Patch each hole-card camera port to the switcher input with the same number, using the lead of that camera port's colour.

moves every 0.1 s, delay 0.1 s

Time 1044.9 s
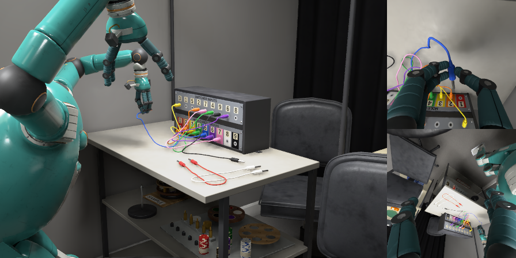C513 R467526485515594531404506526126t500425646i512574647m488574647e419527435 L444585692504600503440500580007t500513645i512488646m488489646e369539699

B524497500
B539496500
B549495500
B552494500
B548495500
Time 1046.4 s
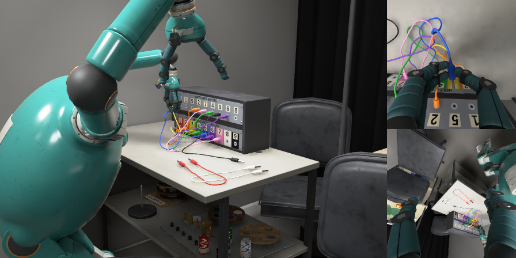C513 R499526492515594531404506526126t500425646i512574647m488574647e451527442 L476585699504600503440500580007t500513645i512488646m488489646e400539706

L505500506500503500500
L510500511500506501500
L513500515500508501500
L514501516499508501500
L514501516500507501500
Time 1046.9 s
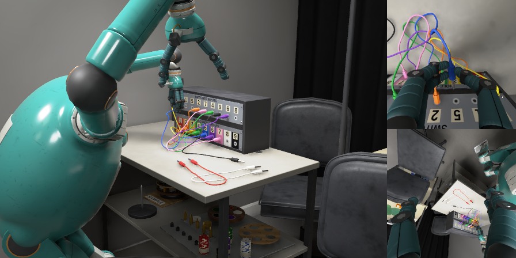C513 R499526492515594531404506526126t500425646i512574647m488574647e451527442 L481585704503600502448500586007t500513645i512488646m488489646e405542707

L512500514500504501500
L510500511
L506500508
L504500505
hold
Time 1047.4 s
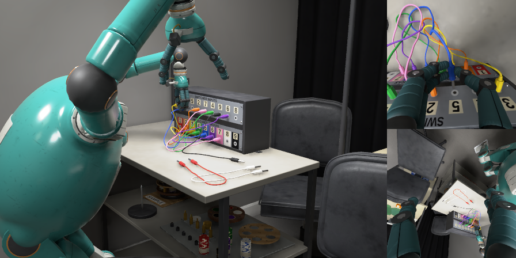C513 R499526492515594531404506526126t500425646i512574647m488574647e451527442 L486585710502600501453500588007t500513645i512488646m488489646e412545707

hold
L500500500
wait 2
L502500501500500499500
L503500503501500499500
L504500503501500499500
L504500503
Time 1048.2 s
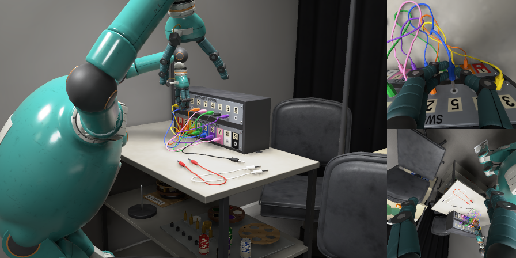C513 R499526492515594531404506526126t500425646i512574647m488574647e451527442 L487585711503600502452500588007t500513645i512488646m488489646e413546707

L504500503
L504500503
L504500503
L504500503
hold
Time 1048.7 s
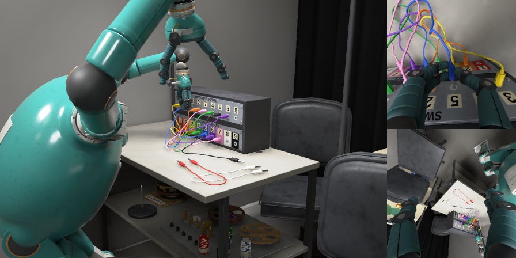C513 R499526492515594531404506526126t500425646i512574647m488574647e451527442 L489585713504600503452500588007t500513645i512488646m488489646e415546707

hold
hold
L504500503
L507500506
L508500506
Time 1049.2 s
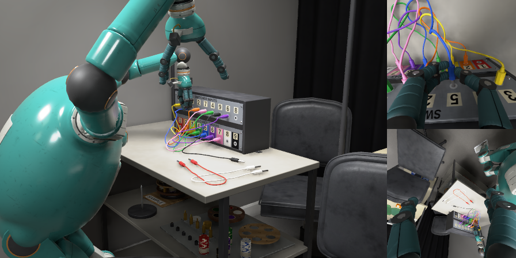C513 R499526492515594531404506526126t500425646i512574647m488574647e451527442 L490585713504600503452500588007t500513645i512488646m488489646e416547707

L509500507t500477488i500519491m500521490
L510500507t500474486i500521490m500523489
L510500508t500471483i500523488m500525487
L511501508
L511501508
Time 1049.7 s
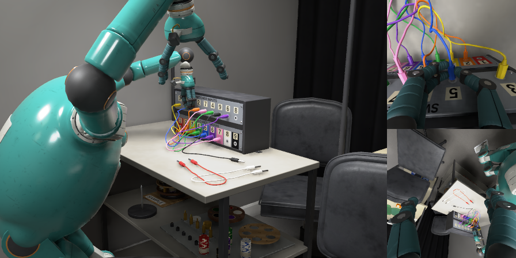C513 R498526491515594531404506526126t500425646i512574647m488574647e451527442 L493585716503600502453500588007t500512645i512488646m488489646e421548706

hold
hold
hold
hold
L503500501
L499500498
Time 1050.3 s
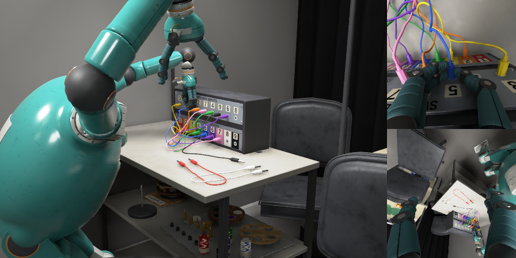C513 R498526491515594531404506526126t500425646i512574647m488574647e451527442 L495585717503600502453499588007t500512645i512487646m488489646e423549706

L499500498
hold
hold
hold
Lt500477488i500517493m500519491
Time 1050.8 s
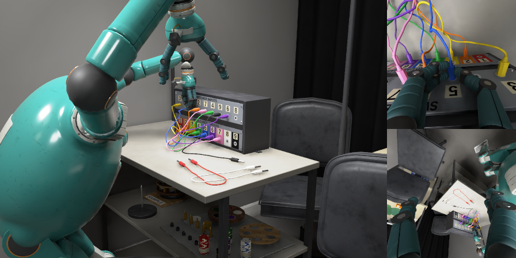C513 R499526492515594531404506526126t500425646i512574647m488574647e451527442 L494585717504600503453499588007t500513645i512488646m488489647e421548706

Lt500492497i500506498m500507498
L499500499t500501500i500499500m500499500
Lt500502500i500498500m500498500
L499501499t500502500i500497500m500497500
Lt500502500i500497500m500497500
Li500499500
hold
Li500499500m500497500
Lt500501500
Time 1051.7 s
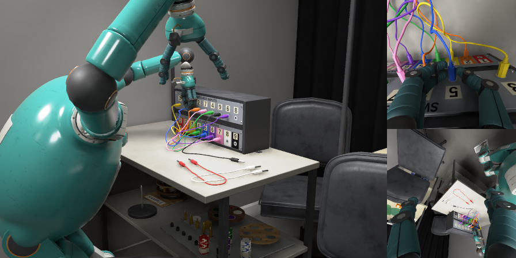C513 R499526492515594531404506526126t500425646i512574647m488574647e451527442 L494585716504600503453500588015t500517645i512484646m488484647e420548706

L500499500t500504500i500496500m500496500
L500496500t500505500i500495500m500496499
L500492499
L500486497500499500500m500498500
L501482492500498500500
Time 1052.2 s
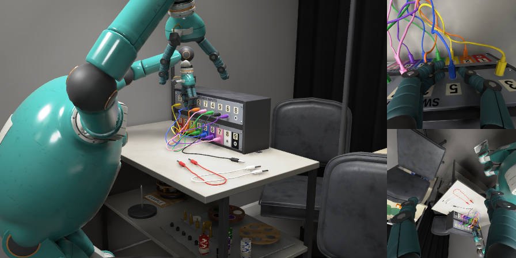C513 R499526492515594531404506526126t500425646i512574647m488574647e451527442 L494583716504600503452500588025t500522645i512480646m488480646e421548706

L501486479500493500500
L501493466500487500500e500495499
L502497456500481499500
L503499451500476499500e505496498
L503500448500475500500e511494496
